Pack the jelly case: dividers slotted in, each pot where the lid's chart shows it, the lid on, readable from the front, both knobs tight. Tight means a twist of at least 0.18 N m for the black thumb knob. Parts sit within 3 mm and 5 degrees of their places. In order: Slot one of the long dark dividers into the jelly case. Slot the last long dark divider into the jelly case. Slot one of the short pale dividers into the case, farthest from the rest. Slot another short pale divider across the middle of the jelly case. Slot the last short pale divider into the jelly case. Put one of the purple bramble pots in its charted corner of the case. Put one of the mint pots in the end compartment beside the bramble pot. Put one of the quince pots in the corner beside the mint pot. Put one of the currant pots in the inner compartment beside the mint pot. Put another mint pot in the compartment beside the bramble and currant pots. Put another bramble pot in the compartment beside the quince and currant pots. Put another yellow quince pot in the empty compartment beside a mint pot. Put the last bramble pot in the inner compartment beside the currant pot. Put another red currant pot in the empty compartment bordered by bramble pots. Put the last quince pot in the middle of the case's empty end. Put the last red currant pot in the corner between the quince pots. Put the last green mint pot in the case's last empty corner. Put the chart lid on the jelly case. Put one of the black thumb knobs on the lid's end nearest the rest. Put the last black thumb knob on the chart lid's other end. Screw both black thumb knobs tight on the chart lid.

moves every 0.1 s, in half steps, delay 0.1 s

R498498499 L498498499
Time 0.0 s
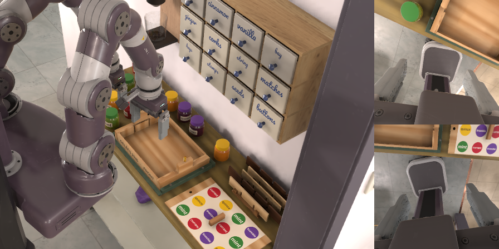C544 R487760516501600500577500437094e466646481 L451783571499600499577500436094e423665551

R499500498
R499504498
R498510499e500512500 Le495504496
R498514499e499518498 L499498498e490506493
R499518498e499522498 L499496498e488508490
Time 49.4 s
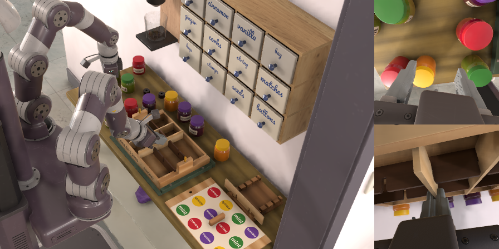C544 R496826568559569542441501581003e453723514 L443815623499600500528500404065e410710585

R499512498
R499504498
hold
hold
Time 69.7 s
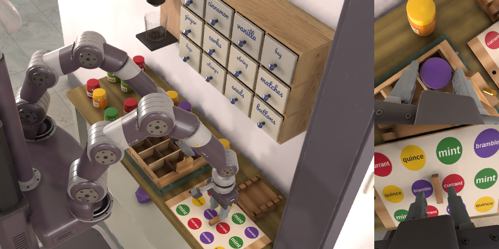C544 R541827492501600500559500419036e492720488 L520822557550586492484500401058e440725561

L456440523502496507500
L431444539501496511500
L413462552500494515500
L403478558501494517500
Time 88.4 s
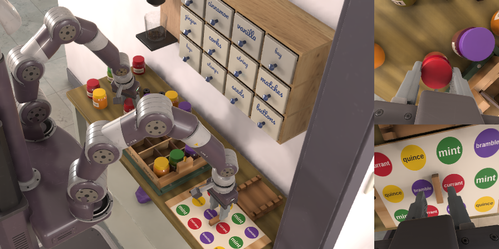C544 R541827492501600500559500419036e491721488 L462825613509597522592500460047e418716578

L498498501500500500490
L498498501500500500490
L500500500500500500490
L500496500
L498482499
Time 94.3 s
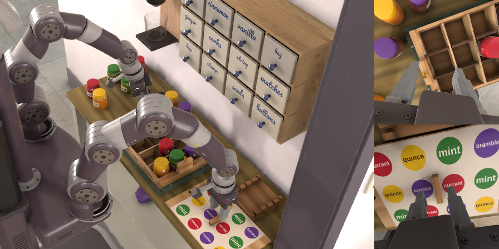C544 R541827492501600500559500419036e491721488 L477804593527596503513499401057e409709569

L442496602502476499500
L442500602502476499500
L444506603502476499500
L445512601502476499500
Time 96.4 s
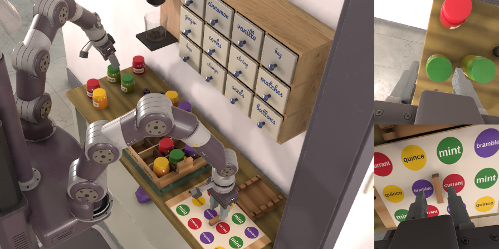C544 R541827492501600500559500419036e491721488 L440817665526594521563500422057e405721602

hold
hold
L502512494500500500508
L505528489
L505536491
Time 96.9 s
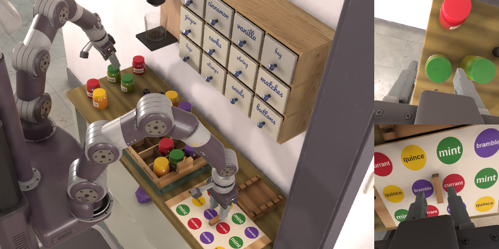C544 R541827492501600500559500419036e491721488 L441819664526594521563500422065e406722603

L501534496
L498520499
hold
hold
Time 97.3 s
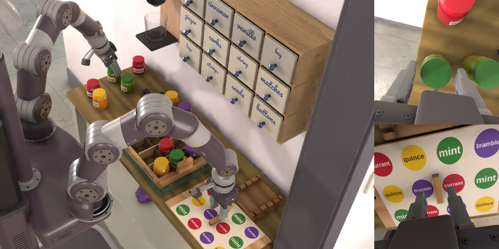C544 R541827492501600500559500419036e491721488 L441825664526594521563500422065e407724605

hold
L500498500500500500460
L500498500500500500460
L499498498500500500460
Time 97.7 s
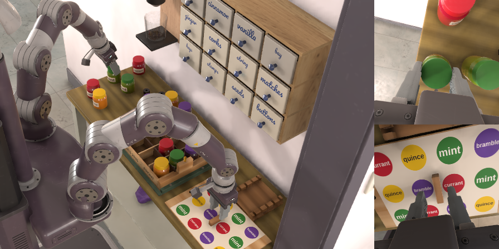C544 R541827492501600500559500419036e491721488 L441825664526594521563500422047e407724605

L499498498500500500490
L498498499500500500490
L498498499500500500490
L498490499
L499476498
L501450496501502498500
L505420491
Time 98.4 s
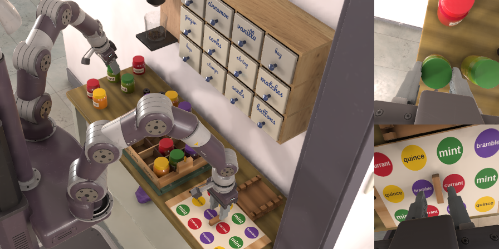C544 R541827492501600500559500419036e491721488 L441823664526594521563500422047e406723604

L514408479500506500500
L530416461500510500500
L546438440500516500500
L557468425498520499500
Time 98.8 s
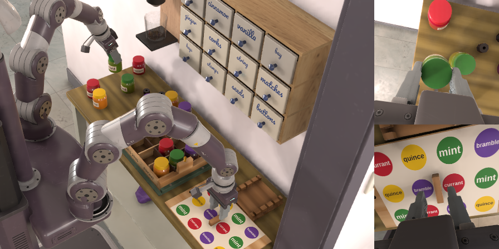C544 R541827492501600500559500419036e491721488 L445806659527594520559500419047e404715594

L563488416498522499500
L564498412499522498500
L564500412501524498500
L564500412500524500500
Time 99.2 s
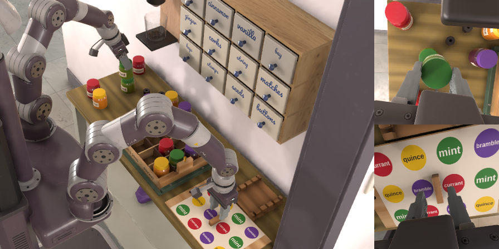C544 R541827492501600500559500419036e491721488 L458803642530594516546500411047e406712585

L564502412498522499500
L562504412499522498500
L562504412499522498500
L562504412498522499500
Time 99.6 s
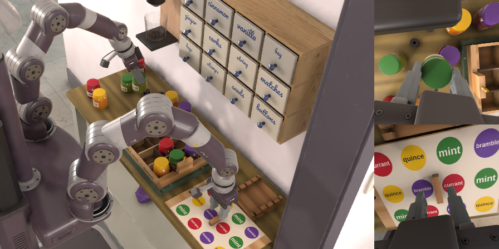C544 R541827492501600500559500419036e491721488 L472804624532594511531501405047e410711579

L562504412498522499500
L562506412499522498500
L562508412499522498500
L560508411498522499500
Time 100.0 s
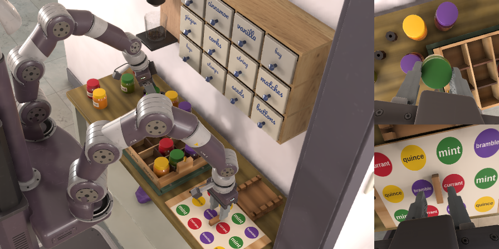C544 R541827492501600500559500419036e491721488 L486805605533594505515500401047e416712575

L560508411498522499500
L560510411499520498500
L557510414499520498500
L551508421499518498500
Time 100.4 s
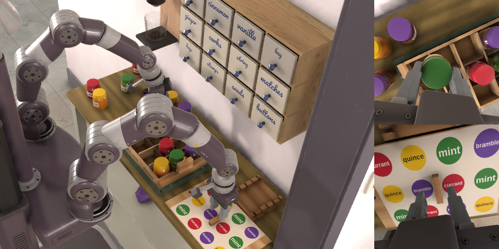C544 R541827492501600500559500419036e491721488 L501808584533594500498500400047e426716569

L544506433499516498500
L536506448499512498500
L522504465499508498500
L509500484500504500500
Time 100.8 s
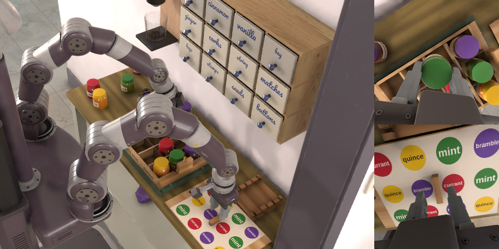C544 R541827492501600500559500419036e491721488 L509810572533594496488500401047e431718566

hold
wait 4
L496498501
hold
hold
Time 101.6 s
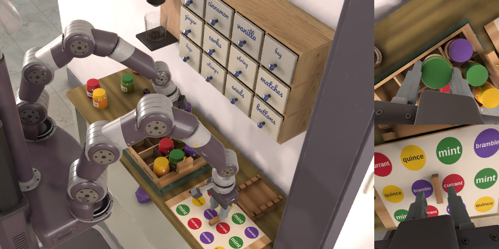C544 R541827492501600500559500419036e491721488 L510810570533594496487500401047e433719566

hold
L498508499
L497518497
L497526497
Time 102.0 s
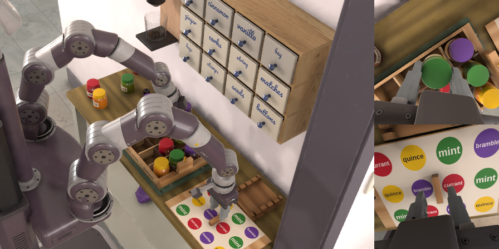C544 R541827492501600500559500419036e491721488 L510812570533594496487500401047e433719566

L498528499
L498536499
L498542501
L498534501
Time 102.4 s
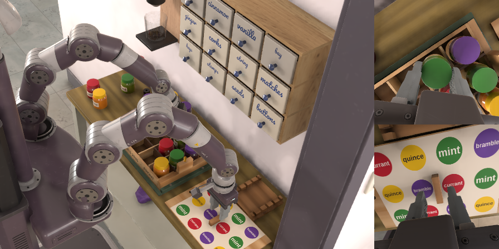C544 R541827492501600500559500419036e491721488 L510820569533594495487500401047e436722566

L498516499
L496506499
hold
hold
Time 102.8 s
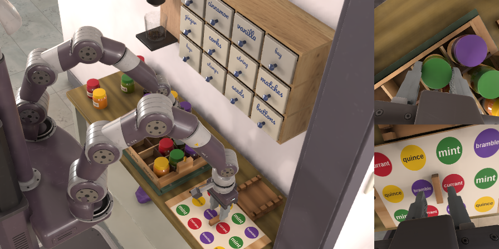C544 R541827492501600500559500419036e491721488 L510823569533594496487500401047e438725566

hold
L498500501500500500510
hold
hold
L498498499
